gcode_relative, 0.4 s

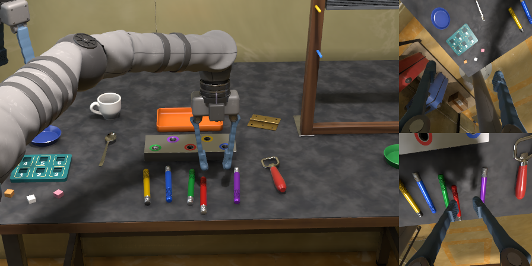R 661 -358 69, -14 -7 -99, 45 -90 0, 32. L 532 37 279, 0 0 -100, -40 -92 0, 124. Camera -467 -793 905, 78 33 -53, 38 -92 -1

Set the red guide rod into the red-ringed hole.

T1 G91 G1 X-26.8 Y9.5 Z-26.2 A0.0 B0.0 C-3.0 S20.4
